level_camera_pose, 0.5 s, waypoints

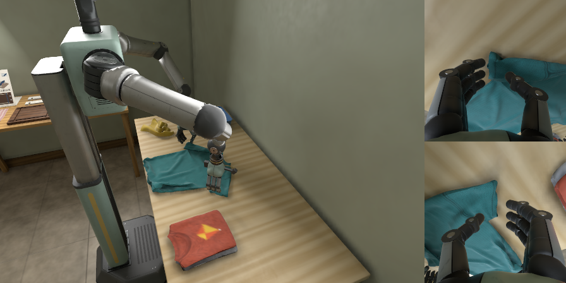R 24 825 836, 2 100 5, -32 5 -95, 40, tips 0 -30 145, 23 28 147, 0 28 147, -23 28 147. L -149 845 1233, 7 100 -2, 92 -7 -38, 36, tips 0 28 145, 23 -26 147, 0 -26 147, -23 -27 147. Base. Camera 897, 0 57 82, 100 0 0
R506706459502600505468505405040t500500500i500500500m500500500r500500500 L463711558507600498592493462036t500500500i500500500m500500500r500500500 B500500500

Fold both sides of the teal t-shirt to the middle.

R511719461503600505467506406039i500501500m500501500 L463720558507600497592493462036
